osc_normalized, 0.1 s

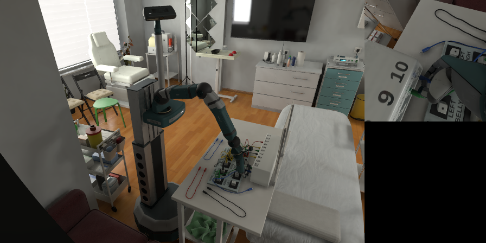R 707 -13 895, 46 56 -69, 1 -78 -62, 0, tips 18 36 105, 19 57 107, 6 44 70. Base. Camera 936 -1193 1915, -45 74 -49, 86 50 -3

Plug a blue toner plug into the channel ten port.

[0.022, 0.000, 0.009, 0.000, 0.000, 0.000, 1.00, 0.000, 0.000, 0.000, 0.000, 0.000, 0.000, 0.000, 0.001, -0.011, 0.000, 0.000, 0.000]
